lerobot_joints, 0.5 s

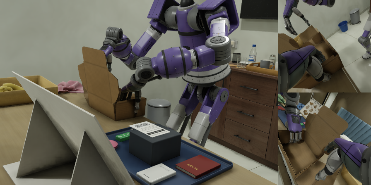R joints 47 21 -22 117 31 -85 8, 505 -80 150, 9 8 -99, 87 48 12, 85, tips 15 -4 124, 21 97 126, 4 97 125, -12 98 121. L joints 81 45 -78 81 105 -58 -69, 489 150 34, 0 0 -100, 1 100 0, 43, tips 15 -18 124, 21 -76 125, 4 -75 125, -13 -76 122. Torso joints 459. Base. Camera 1156 1148 417, -56 -79 -25, -82 57 4
{"right_j1.pos": 47.4, "right_j2.pos": 20.7, "right_j3.pos": -22.3, "right_j4.pos": 117.2, "right_j5.pos": 31.0, "right_j6.pos": -85.1, "right_j7.pos": 7.9, "right_grip.pos": 89, "right_thumb_x.pos": 14.9, "right_thumb_y.pos": -3.7, "right_thumb_z.pos": 124.4, "right_index_x.pos": 21.1, "right_index_y.pos": 96.6, "right_index_z.pos": 125.7, "right_middle_x.pos": 4.3, "right_middle_y.pos": 97.0, "right_middle_z.pos": 125.3, "right_ring_x.pos": -12.1, "right_ring_y.pos": 97.8, "right_ring_z.pos": 121.3, "left_j1.pos": 81.3, "left_j2.pos": 45.4, "left_j3.pos": -78.0, "left_j4.pos": 81.2, "left_j5.pos": 105.2, "left_j6.pos": -57.9, "left_j7.pos": -69.0, "left_grip.pos": 45, "left_thumb_x.pos": 14.9, "left_thumb_y.pos": -17.6, "left_thumb_z.pos": 124.3, "left_index_x.pos": 21.0, "left_index_y.pos": -75.8, "left_index_z.pos": 125.3, "left_middle_x.pos": 4.2, "left_middle_y.pos": -75.1, "left_middle_z.pos": 125.1, "left_ring_x.pos": -12.6, "left_ring_y.pos": -75.8, "left_ring_z.pos": 121.6, "t1.pos": 459.5, "forward.pos": 0.0, "left.pos": 0.0, "turn_left.pos": 0.0}

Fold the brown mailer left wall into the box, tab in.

{"right_j1.pos": 48.6, "right_j2.pos": 13.1, "right_j3.pos": -27.7, "right_j4.pos": 113.9, "right_j5.pos": 10.7, "right_j6.pos": -92.6, "right_j7.pos": 24.1, "right_grip.pos": 89, "right_thumb_x.pos": 15.0, "right_thumb_y.pos": -3.6, "right_thumb_z.pos": 124.4, "right_index_x.pos": 21.1, "right_index_y.pos": 96.8, "right_index_z.pos": 125.6, "right_middle_x.pos": 4.3, "right_middle_y.pos": 97.2, "right_middle_z.pos": 125.3, "right_ring_x.pos": -12.1, "right_ring_y.pos": 98.0, "right_ring_z.pos": 121.3, "left_j1.pos": 81.3, "left_j2.pos": 45.4, "left_j3.pos": -78.0, "left_j4.pos": 81.1, "left_j5.pos": 105.2, "left_j6.pos": -58.0, "left_j7.pos": -69.1, "left_grip.pos": 42, "left_thumb_x.pos": 14.9, "left_thumb_y.pos": -19.6, "left_thumb_z.pos": 124.3, "left_index_x.pos": 21.1, "left_index_y.pos": -75.6, "left_index_z.pos": 125.2, "left_middle_x.pos": 3.2, "left_middle_y.pos": -75.1, "left_middle_z.pos": 125.6, "left_ring_x.pos": -12.6, "left_ring_y.pos": -75.8, "left_ring_z.pos": 121.6, "t1.pos": 459.5, "forward.pos": -0.1, "left.pos": 0.0, "turn_left.pos": 0.0}
